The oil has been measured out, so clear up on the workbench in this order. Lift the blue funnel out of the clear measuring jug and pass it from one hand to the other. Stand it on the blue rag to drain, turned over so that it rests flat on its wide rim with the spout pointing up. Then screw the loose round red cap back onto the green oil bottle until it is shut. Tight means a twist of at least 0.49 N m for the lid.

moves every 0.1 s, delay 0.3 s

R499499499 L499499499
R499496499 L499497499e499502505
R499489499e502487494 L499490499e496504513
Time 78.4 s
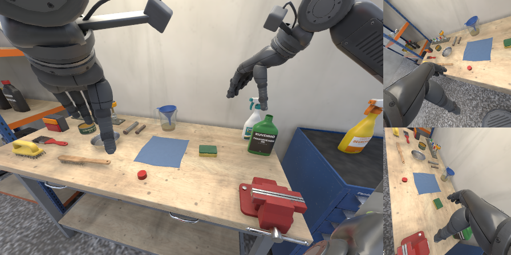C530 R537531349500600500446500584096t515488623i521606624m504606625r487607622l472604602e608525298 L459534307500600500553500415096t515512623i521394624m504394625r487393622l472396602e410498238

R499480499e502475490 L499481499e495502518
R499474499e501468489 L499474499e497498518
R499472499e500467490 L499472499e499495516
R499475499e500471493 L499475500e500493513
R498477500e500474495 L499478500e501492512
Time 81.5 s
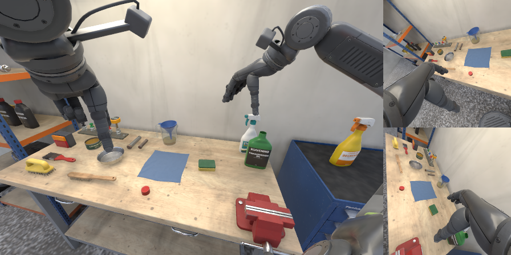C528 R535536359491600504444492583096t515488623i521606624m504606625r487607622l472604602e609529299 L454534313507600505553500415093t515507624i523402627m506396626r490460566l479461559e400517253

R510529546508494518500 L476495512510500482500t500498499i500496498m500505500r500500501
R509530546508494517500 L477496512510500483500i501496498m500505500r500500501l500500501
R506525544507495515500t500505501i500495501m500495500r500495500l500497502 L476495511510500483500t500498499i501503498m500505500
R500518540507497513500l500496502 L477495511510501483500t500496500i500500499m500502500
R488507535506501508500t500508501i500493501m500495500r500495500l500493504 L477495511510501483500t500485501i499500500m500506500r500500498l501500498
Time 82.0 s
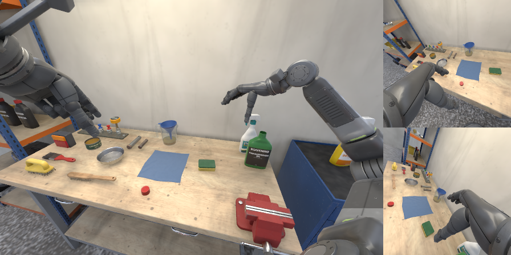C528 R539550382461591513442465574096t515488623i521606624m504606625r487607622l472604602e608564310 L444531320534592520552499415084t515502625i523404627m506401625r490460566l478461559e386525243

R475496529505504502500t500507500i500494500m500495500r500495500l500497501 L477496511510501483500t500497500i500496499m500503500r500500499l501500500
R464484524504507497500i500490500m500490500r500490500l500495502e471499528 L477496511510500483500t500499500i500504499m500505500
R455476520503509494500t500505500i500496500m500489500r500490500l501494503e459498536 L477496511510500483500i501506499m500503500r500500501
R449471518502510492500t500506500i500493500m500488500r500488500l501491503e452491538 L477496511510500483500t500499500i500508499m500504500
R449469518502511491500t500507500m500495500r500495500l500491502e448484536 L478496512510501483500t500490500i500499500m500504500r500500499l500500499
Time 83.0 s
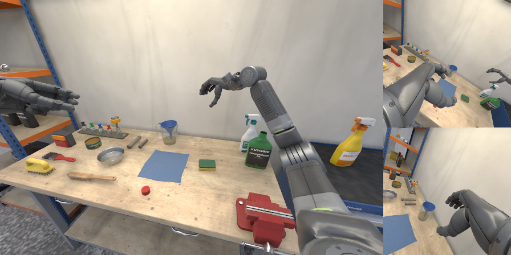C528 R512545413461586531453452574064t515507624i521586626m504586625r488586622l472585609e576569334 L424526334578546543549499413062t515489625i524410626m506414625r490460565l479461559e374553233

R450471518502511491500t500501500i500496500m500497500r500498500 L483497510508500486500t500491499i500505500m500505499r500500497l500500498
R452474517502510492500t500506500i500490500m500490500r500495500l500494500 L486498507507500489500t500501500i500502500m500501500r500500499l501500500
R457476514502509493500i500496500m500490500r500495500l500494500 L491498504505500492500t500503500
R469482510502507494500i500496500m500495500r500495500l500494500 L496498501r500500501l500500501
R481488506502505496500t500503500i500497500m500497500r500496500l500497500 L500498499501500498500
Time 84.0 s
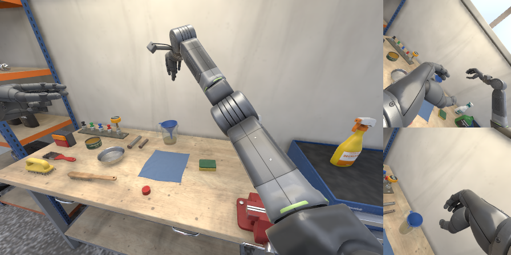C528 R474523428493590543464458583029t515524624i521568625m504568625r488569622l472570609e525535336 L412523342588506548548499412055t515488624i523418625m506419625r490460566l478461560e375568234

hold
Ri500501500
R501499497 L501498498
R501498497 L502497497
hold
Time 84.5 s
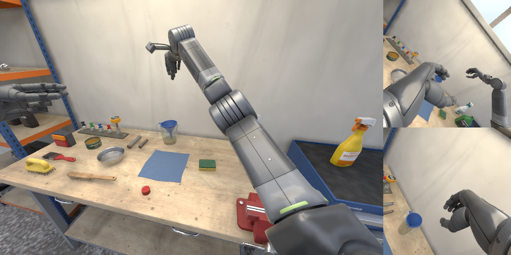C528 R474523429493590543465457584026t515527624i521567625m504568625r488568622l472570609e525534336 L412523342587507548548499412055t515488624i523418625m506419625r490460566l478461560e375568234

hold
hold
R501500498 L500500499
R501502498 L500502499e502506504
R501507498e496509500 L501507499e503514506
R501513499e494516500 L501514499e504522508
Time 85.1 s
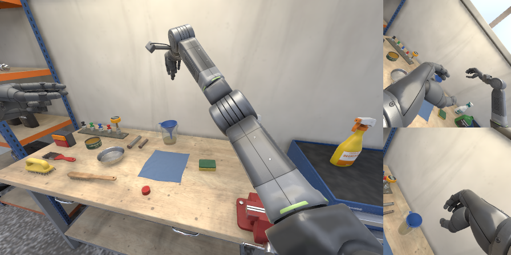C528 R474523428493590543465457584027t515526624i521567625m504568625r488568622l472570609e525534336 L412522341587507548548499412055t515488624i523418625m506419625r490460566l478461560e375567234

R500520499e494522501 L501519499e504528508
R500524499e495528503 L500523500e503532508
R500530499e496534505 L501529500e503536508
R500531499499500500500e498536506 L500530500e502537507
R500527499e498532505 L500527499e502533506
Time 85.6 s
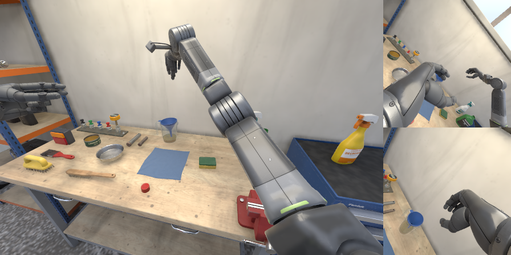C528 R474523428493590543466457584027t515526624i521567625m504568625r488568622l472570609e524537336 L412523341587507548548499412055t515488624i523418625m506419625r490460566l478461560e376571235

R500522499e498527504 L501522499e501527505
R501517499e497522503 L501516499e500522505
R501516498e497522504 L501517499e499522506
R500519499e497525504 L500519499e499525506
R500522499e498528506 L500522499e499527506
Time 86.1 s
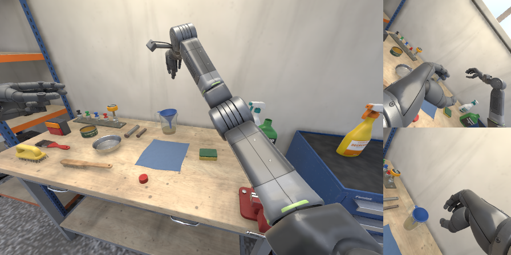C529 R475526426493590542465458584027t515526624i521567625m504568625r488568622l472570609e525540336 L414525339587507548548499412055t515488624i523418625m506419625r490460566l478461560e378575235

R500521499e498527506 L500520499e499526506
R501521499e498527506 L501521499499500500500e499526506
R501519499e497526506 L501519499e498524506
R501519499e497526506 L501519499e498525507
R501520499e497527507 L500520499e498527507
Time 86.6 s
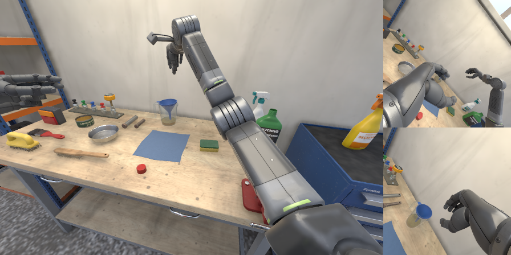C531 R477525422493590542465458584027t515526624i521567625m504568625r488568622l472570609e527542335 L416524336587507548548499412055t515488624i523418625m506419625r490460566l478461560e380576234

R500520499e497527507 L500520499e498527507
R501519498e496527507 L501519499e497526507
R501518498e495527507 L501518498e497527508
R501518497e495528508 L501518497e497528509
R501515497e494526508 L502515497501500500500e497527511
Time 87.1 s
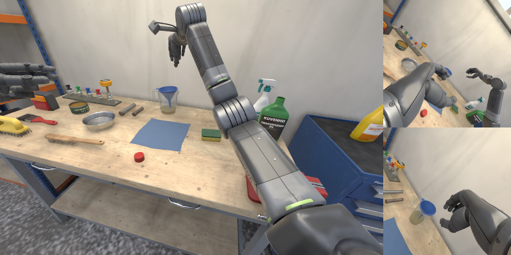C533 R481523418493590542466458584027t515526624i521567625m504568625r488568622l472570609e529544334 L419523331587507548548498412055t515488624i523418625m506419625r490460566l478461560e382577232

R501509497e494519506 L502510498e498521511
R502502497501500500500e494511503 L502503497e500512508
Le501504504
R502497497 L501498497
hold
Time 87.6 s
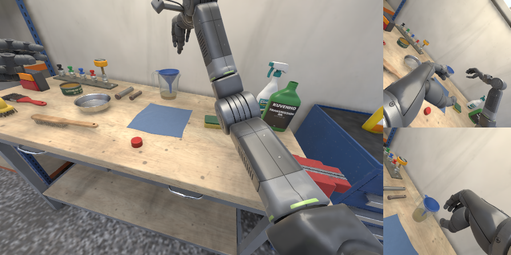C536 R486518410493590542466458584027t515526624i521567625m504568625r488568622l472570609e531543331 L424517324588507548548499412055t515488624i523418625m506419625r490460566l478461560e384576230

hold
hold
R498505503
R496509507501499501500
R493517515503499501500
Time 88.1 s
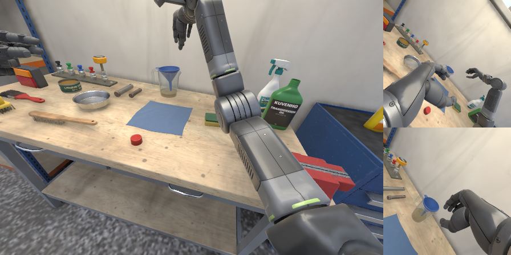C536 R487516409493590543466457584027t515526624i521567625m504568625r488568622l472570609e531543330 L424516323588507548548499412055t515488624i523418625m506419625r490460566l478461560e385576231

R490524523504499502500l500499500
R487533530505500502500m500499500
R485536533506500503500
R485535532506499502500
R488529527506499502500
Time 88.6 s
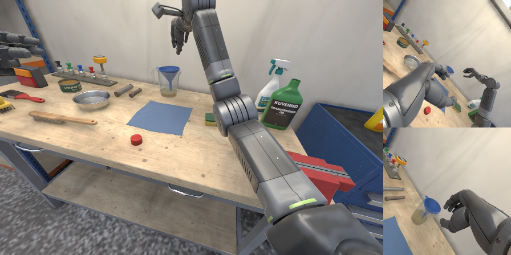C536 R484523416492589546466454582027t515526624i521567625m504568625r488568622l472570609e530547331 L424516323588507548548499412055t515488624i523418625m506419625r490460566l478461560e385576231

R492520519
R495513511503500502500 L501499498
R498505504
hold
R501498499
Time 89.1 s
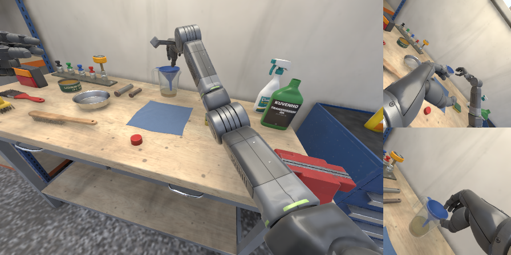C536 R477539431488584553467447578026t515526624i521567625m504567625r488568622l472570609e527552330 L424516323588507548548499412055t515488624i523418625m506419625r490460566l478461560e385576230

hold
hold
R499504501t500502500i500499500r500499500
R499509505t500507499i500496499m500499500r500498500l500499500
R498517509t500501500i500499500m500500501
R498519512t500505499i500497500m500498500r500498500l500498500
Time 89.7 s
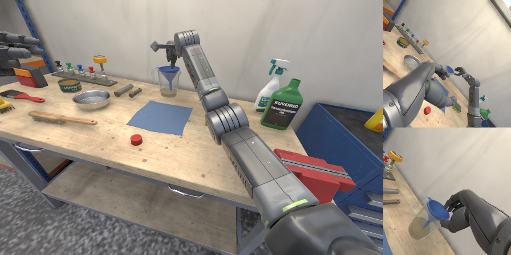C536 R476540432487583554467445577026t515526624i521567625m504567625r488568622l472570609e527553330 L425516323588507548548499412055t515488624i523418625m506419625r490460566l478461560e385576230

R498519511t500498500i500500501r500499500l500499500
R499514508t500502500i500499500
R499509504t500498501i500501500
R500505502
hold
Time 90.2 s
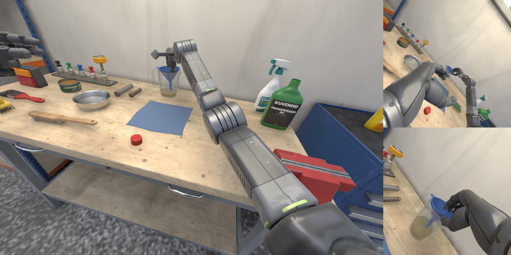C536 R475548438487583554467445577019t515531624i521564625m504565625r488566622l472568609e525551329 L424516323588507548548499412055t515488624i523418625m506419625r490460566l478461560e385576230

Rt500499500
hold
Rt500505500i500495500m500496500r500495500l500495500
hold
Rt500505500i500494500m500495500r500495500l500495500
Rt500505500i500494500m500495500r500495500l500495500
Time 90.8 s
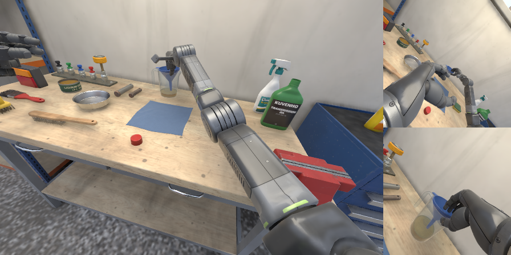C536 R475551439487583554467445577022t515529624i521565625m504565625r488566622l472568609e523550329 L425516323588507548548499412055t515488624i523418625m506419625r490460566l478461560e385576230

Rt500505500i500494500m500495500r500495500l500495500
Rt500500499i500494500m500495500r500495500l501495500
Rt500499499i500499499m500495500r500500499l501495500
Rm500495500l500495500
R501498497t500504499i500495499m500500499r500499499l500494500
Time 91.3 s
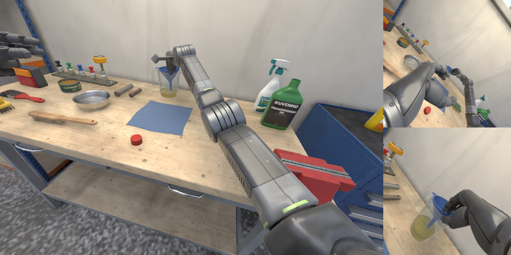C536 R475551439487583554467445577008t515535625i521557626m504557625r488558622l472559609e523550329 L425516323588507548548499412055t515488624i523418625m506419625r490460566l478461560e385576231

R501495496t501513497i500491498m500499498r500499500
R502490495501500500500t502520493i499487495m500496497
R503484494502500501500t501513496i499491497r500499500
R503482494503500501500r500497499
R503483494503500501500
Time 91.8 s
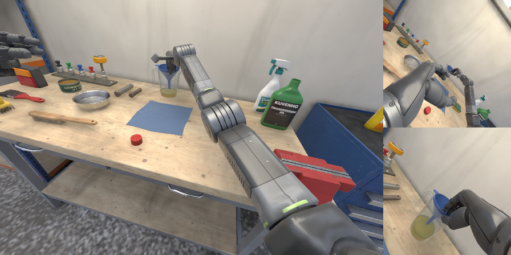C536 R475551439487583554467445577002t516537624i521554626m504554625r488557621l472551609e524550329 L425516323588507548548499412055t515488624i523418625m506419625r490460566l478461560e385576230

R502488494t500512496i499491497l500499500
R501493496t500513496
hold
hold
hold
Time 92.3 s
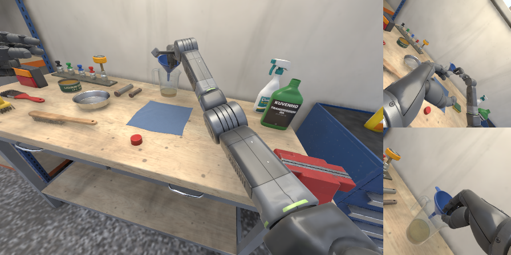C536 R476544437486581557468442575000t516538624i521553626m504553624r487556621l472550609e525552330 L425516323588507548548499412055t515488624i523418625m506419625r490460566l478461560e385576230

R502494496501500501500
R503488493502500501500
R505479489503500501500
R506470485505500502500
R507465482505500502500
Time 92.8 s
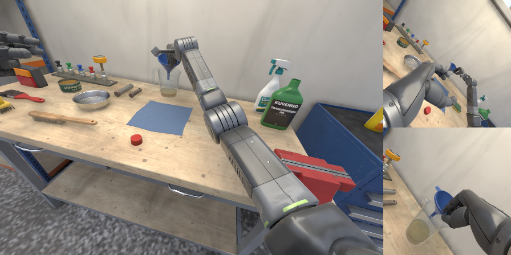C536 R476543437486581557468442575000t515538624i520553626m504553624r487556621l472550609e526552330 L425516323588507548548499412055t515488624i523418625m506419625r490460566l478461560e385576230

R507467483505500502500
R506474487504500502500
R504483491
R502491495
Rt500513495m500498499
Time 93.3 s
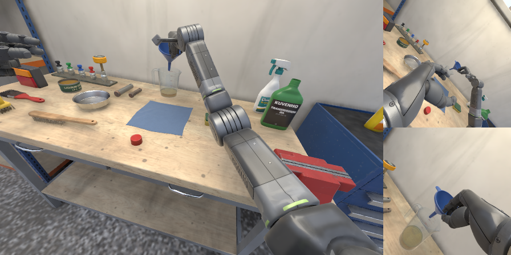C536 R478529431484576563470435570000t515538624i520553626m504553624r487556621l472550609e529554331 L425516323588507548548499412055t515488624i523418625m506419625r490460566l478461560e385576230

hold
hold
R500496498501500500500 L501496498501500501500
R501488497e499490497 L501489497e505494502
R501479496e498479493 L502481496e508486501
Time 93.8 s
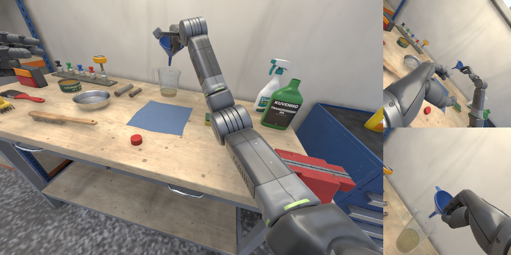C536 R479525429483575564471434569000t515538624i520553626m504553624r487556621l472550609e530554331 L424516323588507548548499412055t515488624i523418625m506419625r490460566l478461560e385576230

R502470496501500501500e496469490 L502473496e510479501
R502469496e494465489 L502471497e510475502
R501474498e495466490 L500473499e510476501
R500477499e496466490 L500477500e509477499
R499478500e496466490 L500478500500500500500e508477498
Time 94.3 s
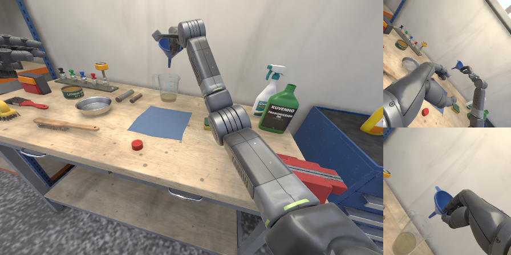C535 R478523431482574565471433568000t515538624i520553626m504553624r487556621l472550609e528553332 L423515325588507548548500412055t515488624i523418625m506419625r490460566l478461560e385577234

R500477500e497466491 L500477499e508477499
R500480499e498469492 L500479499e507479499
R500480499e498469492 L500480500e507479499
R500480499e497467491 L500479500e507479500
R500480500t499513496m501498500r501497499e497465491 L500479500e508479501
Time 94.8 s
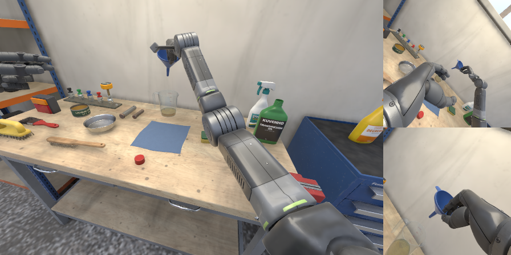C532 R473524437482574565471433568000t515538624i520553626m504553624r487556621l472550609e522549333 L419517331587507548548500412055t515488624i523418625m506419625r490460566l478461560e385578240

R500483499500500499500e497469492 L499483500e508481500
R500489499e498477494 L500489500e507487500
R500497499 L500496500499500500500e505495501
hold
L500499500
